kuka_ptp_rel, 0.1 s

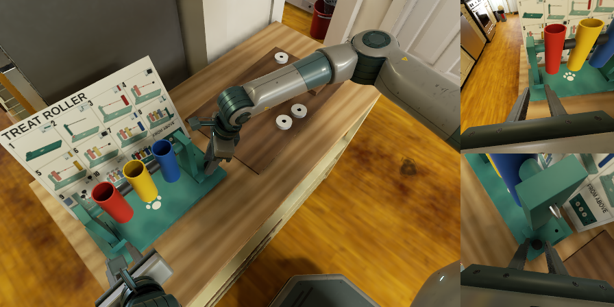R joints 88 22 -97 91 -98 66 21, 688 -15 919, 20 23 -95, 75 -66 0, 40. L joints 28 39 -16 133 -151 97 36, 627 314 988, 74 -1 -67, -1 -100 0, 40. Torso joints 713. Base. Camera 358 244 1623, 37 -40 -84, -73 -68 0

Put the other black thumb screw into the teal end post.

R: PTP_REL {A1 1.44, A2 0.87, A3 0.00, A4 1.17, A5 1.19, A6 0.53, A7 0.11}
L: PTP_REL {A1 0.12, A2 -0.01, A3 0.01, A4 0.06, A5 0.06, A6 0.15, A7 0.02}
